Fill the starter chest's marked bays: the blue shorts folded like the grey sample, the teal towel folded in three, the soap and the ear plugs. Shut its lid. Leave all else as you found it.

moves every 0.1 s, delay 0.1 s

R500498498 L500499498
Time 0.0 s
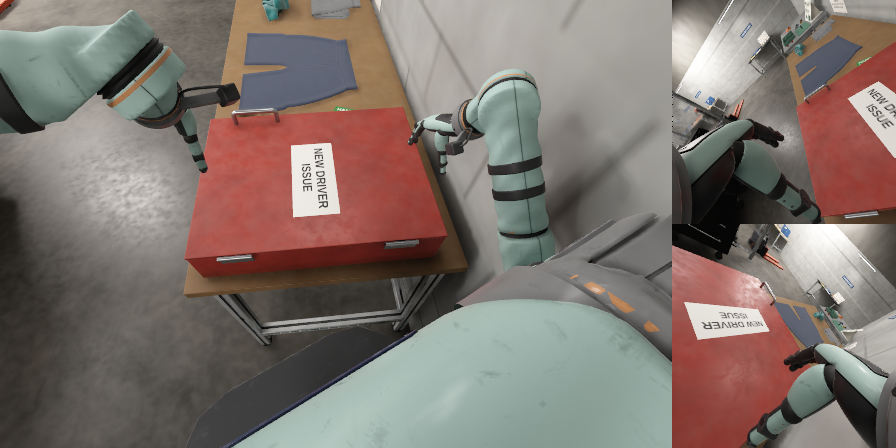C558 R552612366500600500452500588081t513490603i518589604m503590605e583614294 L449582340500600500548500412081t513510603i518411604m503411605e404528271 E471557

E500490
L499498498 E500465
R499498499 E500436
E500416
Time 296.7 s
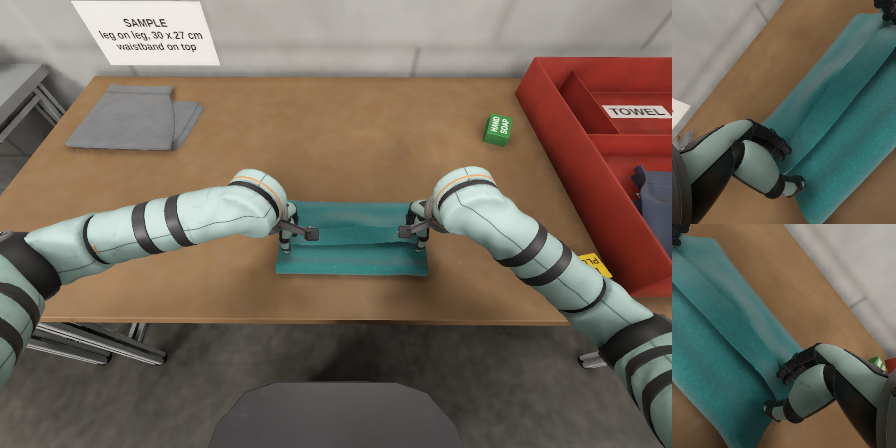C557 R543627326500598479493521598031t513517604i518561606m503561606e603601271 L482627325500598479494479402031t513482604i518439606m504439605e409583288 E500549

R500499493 L500499493
R500499489 L500498490
R500499487 L500498488m499500500
R500499486 L500498486
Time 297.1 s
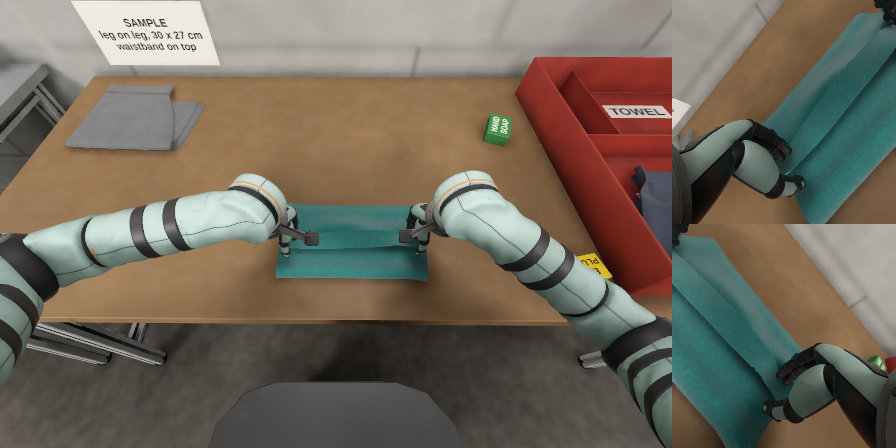C557 R543627323500598479493521598030t513517604i518560606m504560605e604602269 L482627321500598479494479402030t513482604i518440606m504440605e408583287 E500549

R500499484m500501500 L499498485
R500499484 L500498484
R500498484i501500499 L500497484
R500497484 L500496485i500499500m501499500
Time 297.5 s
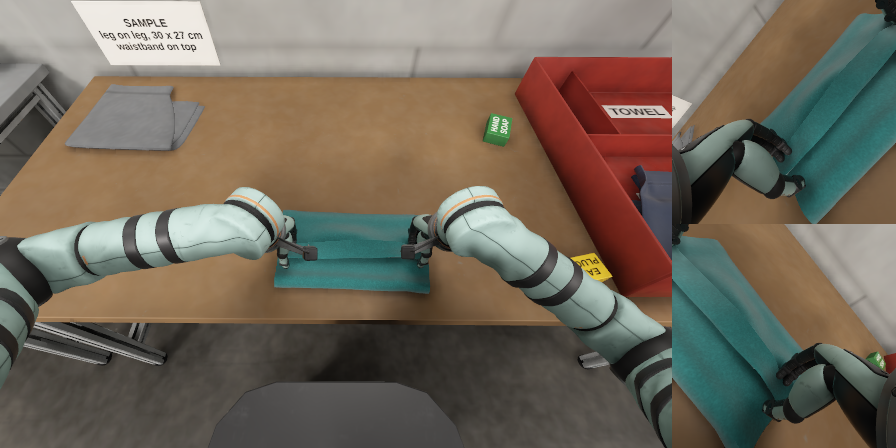C557 R543626316500598480493520598031t513517604i518560606m504561605e606602266 L482626315500598480494480402030t513482604i518440605m503440605e407584286 E500549

R499495485500500500500 L500494486501500500500
R499492487502500500500 L500491488503500500500
R499489490504500500500 L499489492504500500500
R498487495505500500500i499501501 L500487497505500500500
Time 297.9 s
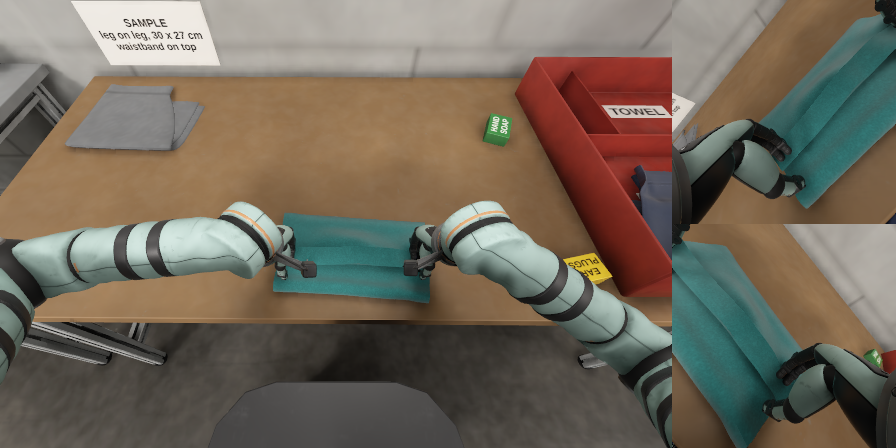C557 R543624311500598482493518598031t513517604i518560605m504561605e607602264 L482624310500598483494483402031t513482604i518439606m504439605e406583286 E500549

R496487500505500500500 L500487501505500500500
R495488504505500500500 L499489504505500501500
R494490506505500500500 L499490506505500500500
R493492507505500500500 L500492507505500500500
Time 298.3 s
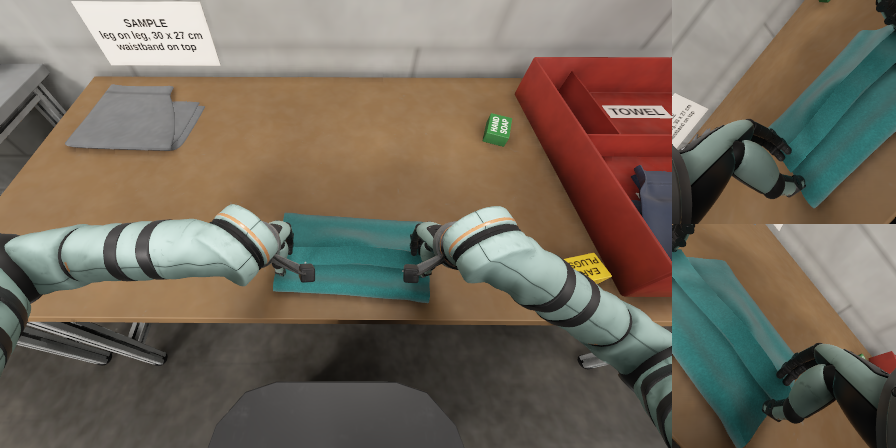C557 R541619312500599490493510599031t513517604i518561606m504561605e606602266 L482619311500600490494490401031t513482604i518439606m504439605e406581287 E500549

R494493508505500500500 L499494508505500500500
R495495509505500500500 L499495509505500500500
R496496509504500500500 L500497509504500500500
R497497508503500500500 L500498507503500500500
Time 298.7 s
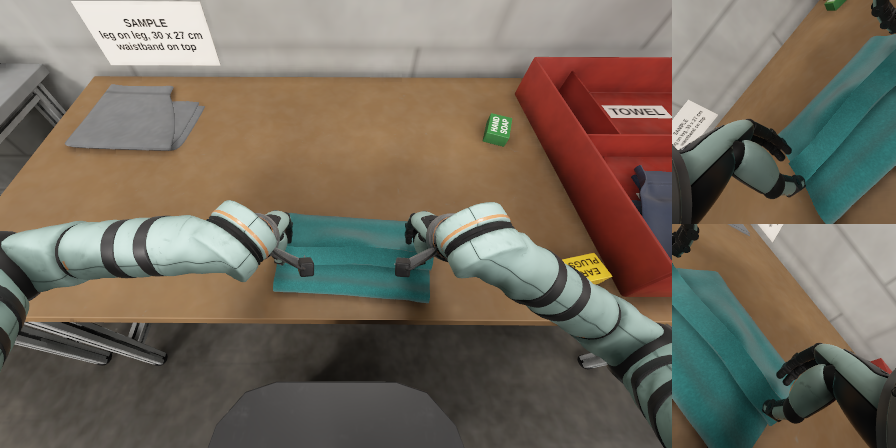C557 R539617316500600497493503600031t513517604i518561606m504561605e604602268 L481617316500600497494497400031t513482604i518439606m504439605e406581287 E500549

R498498506503500500500 L500498505502500500500
hold
hold
hold
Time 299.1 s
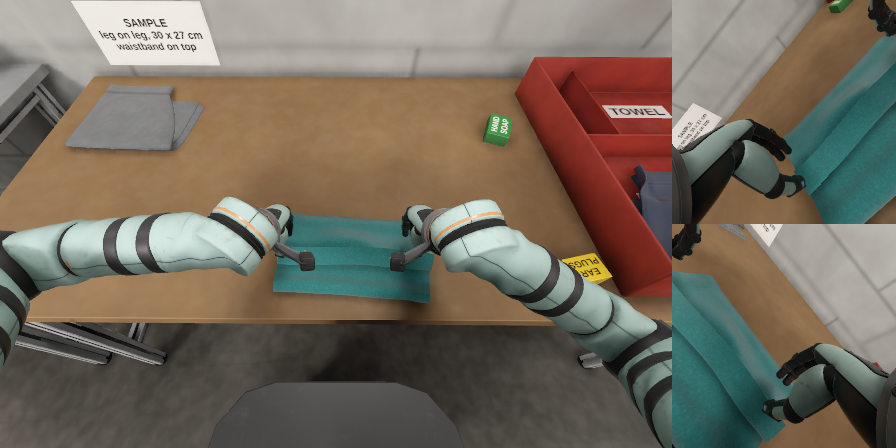C557 R538617318500600500493500600031t513517604i518561606m504561605e603602269 L481617318500600500494500400031t513482604i518439606m504439605e406581287 E500549

R501499493501501500500t500497500i500503500m500503500 L501500494501500500500t500503500i500497500m500497500
R501501486501502500500 L502501488502500500500
R502503480502503500500 L503503484503500500500t500503500
R502505477503504500500 L504507481503500500500
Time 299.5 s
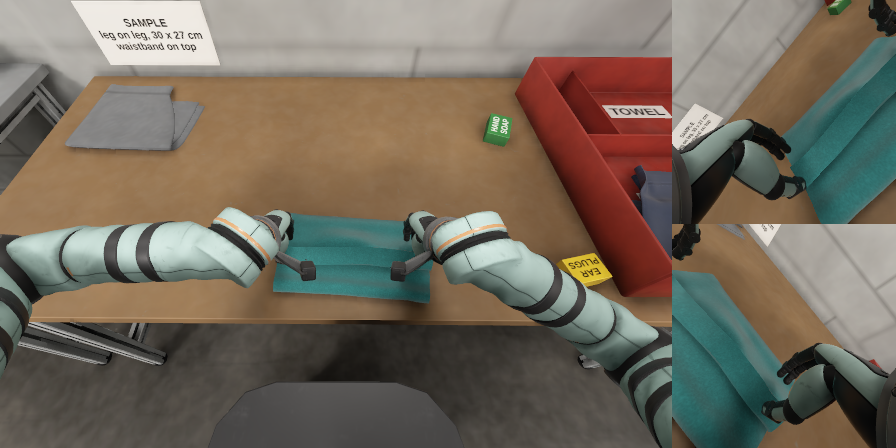C557 R539618313500600502495498600036t513515604i518564606m504564605e604604265 L482618314500600502494502400036t513485604i518436606m504436605e406583286 E500549

R502509477503505500500 L503510481503500500500
R502513480503505500500 L502512483503500500500
R501513485502504500500 L502513488502500500500
R500512490501502500500 L501512492501500500500
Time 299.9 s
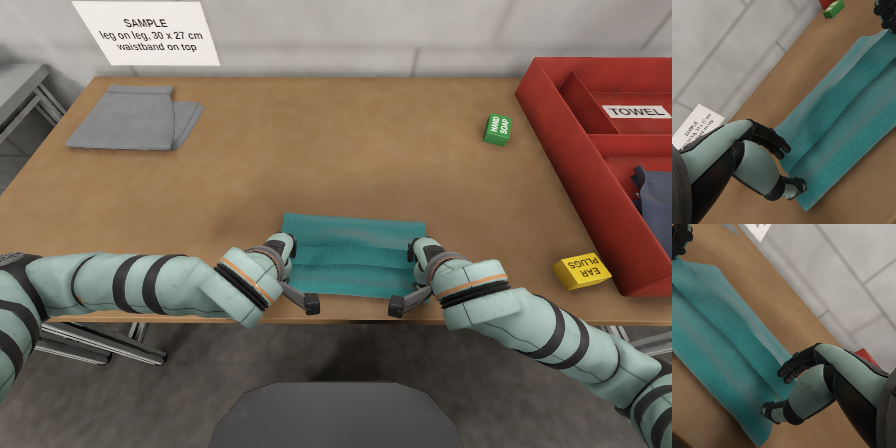C557 R539623306500600506502494600037t513515604i518564606m504564605e605607258 L483623308500600506494506400037t513485604i518436606m504436605e407588283 E500549

R500511494 L500510495
R500509496 L500507496
L500503498
R500500499 L500500499
